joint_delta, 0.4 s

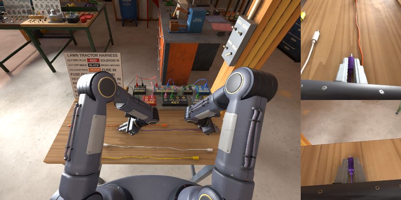R joints -2 49 -8 111 -84 65 -22, 423 -376 16, 0 -77 -64, -100 0 0, 11. L joints -20 62 8 100 -67 83 -15, 425 164 17, 4 77 -64, 100 -6 0, 11. Torso joints 541. Base. Head 0 49. Camera 52 -1 692, 66 0 -75, 0 -100 0

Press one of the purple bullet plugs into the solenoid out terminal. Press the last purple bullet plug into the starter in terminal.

R513400531491575482427489 L513422541492540505495489 T499 B500500500 E499500
